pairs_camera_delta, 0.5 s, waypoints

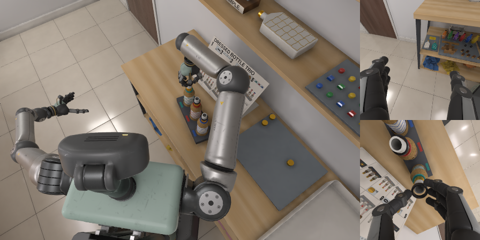R 48 -200 1099, 0 42 91, -100 4 -1, 32, tips 0 -26 144, 23 16 146, 0 24 147, -23 19 145. L -633 -103 1329, 56 -32 76, 72 64 -26, 126, tips 0 76 145, 23 -74 146, 0 -73 147, -23 -74 147. Base. Camera 1155, -3 -43 -90

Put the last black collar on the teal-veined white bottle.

R: position x=+1 y=+12 z=+25 rotation rx=+0.1 ry=+0.0 rz=+0.0 grip=-15 thumb thumb_x=+0 thumb_y=+1 thumb_z=+0 index index_x=+0 index_y=+0 index_z=+0 middle middle_x=+0 middle_y=-2 middle_z=-1 ring ring_x=+0 ring_y=+0 ring_z=+0 | L: position x=+0 y=+0 z=+0 rotation rx=+0.0 ry=-0.1 rz=+0.0 thumb thumb_x=+0 thumb_y=+0 thumb_z=+0 index index_x=+0 index_y=+0 index_z=+0 middle middle_x=+0 middle_y=+0 middle_z=+0 ring ring_x=+0 ring_y=+0 ring_z=+0 | base forward=+0 left=+0 turn_left=+0.0
